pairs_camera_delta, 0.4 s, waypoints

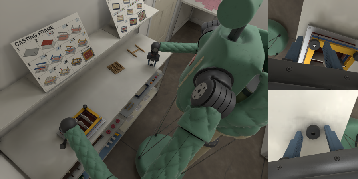R 167 -244 1750, -11 62 77, 96 27 -8, 48. L -363 318 1102, -11 62 78, -86 -45 24, 45. Base. Camera 2027, 12 -62 -78

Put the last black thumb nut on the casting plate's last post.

R: position x=+1 y=+0 z=+0 rotation rx=+0.3 ry=-0.1 rz=+0.7 grip=-30 | L: position x=+0 y=+0 z=+0 rotation rx=+0.1 ry=+0.0 rz=+0.0 | base forward=+0 left=+0 turn_left=+0.0
